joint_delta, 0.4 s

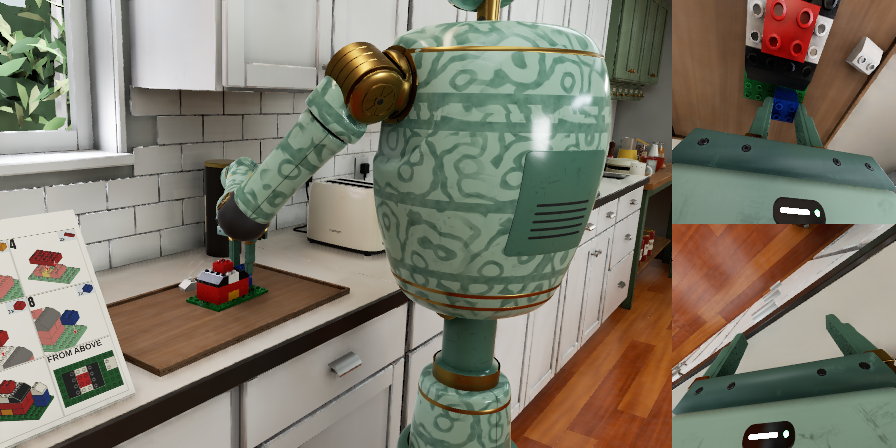R joints 39 -18 49 90 95 128 86, 437 -366 985, 0 0 -100, 0 100 0, 110. L joints 31 29 -30 86 81 -123 4, 459 276 967, 0 0 -100, 89 45 0, 30. Torso joints 503. Base. Camera -778 763 1374, 84 -50 -22, -50 -86 4

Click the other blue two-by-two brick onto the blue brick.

R501501499497500499503500 L496493498478474530472470 B500500500
